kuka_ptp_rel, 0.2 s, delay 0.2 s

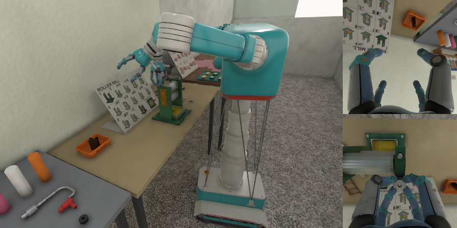R joints 93 15 -76 70 -88 87 -138, 468 36 249, 1 0 -100, 86 51 0, 21, tips 0 -17 122, 17 0 122, 0 17 123, -18 0 122. L joints 97 67 -85 121 -128 75 -135, 546 237 381, 77 10 -63, -53 66 -54, 96, tips 0 55 123, 55 0 123, 0 -55 123, -55 0 123. Torso joints 489. Base. Camera 152 1015 619, 22 -84 -49, -97 -22 -6

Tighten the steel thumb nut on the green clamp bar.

R: PTP_REL {A1 0.19, A2 0.06, A3 -0.33, A4 0.05, A5 0.24, A6 -0.37, A7 23.31}
R: GRIP(6.6)
L: GRIP(96.5)
